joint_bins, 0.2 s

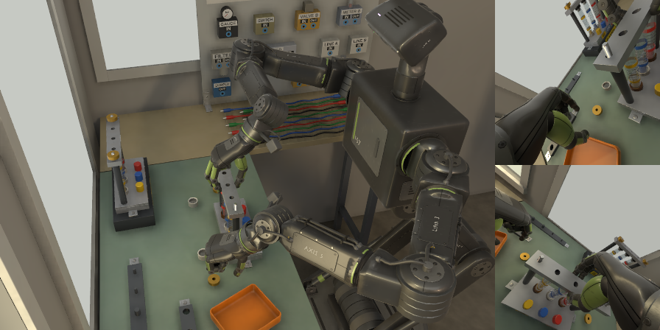R joints 102 21 -89 112 -117 91 -89, 464 -5 179, 4 0 -100, 100 0 4, 30, tips 15 24 124, 23 69 125, 6 69 125, -9 40 60, -21 39 54. L joints 94 57 -97 110 71 -50 31, 514 186 99, 4 -2 -100, -87 50 -4, 27, tips 15 -18 124, 15 -75 126, 6 -44 74, -10 -40 66, -21 -39 60. Torso joints 366. Base. Camera 625 874 959, -18 -76 -63, -97 24 0

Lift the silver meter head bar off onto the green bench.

128 128 128 128 128 128 128 41 128 128 128 128 128 128 128 128 128 128 129 127 127 128 127 128 128 128 128 128 128 128 95 128 133 129 129 120 129 128 126 139 128 128 128 128 128 128 128 128 128 128
